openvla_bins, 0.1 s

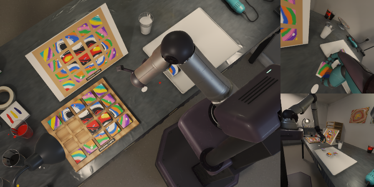R 25 -97 1493, 0 34 94, 35 -88 32, 45, tips 14 16 124, 24 76 125, 7 76 125, -10 41 57, -22 42 51. Base. Camera 1448, 0 -34 -94

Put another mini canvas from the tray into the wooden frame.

115 140 124 128 120 106 81 128 128 128 128 128 128 128 128 128 128 129 127 128 128 128 128 128 128
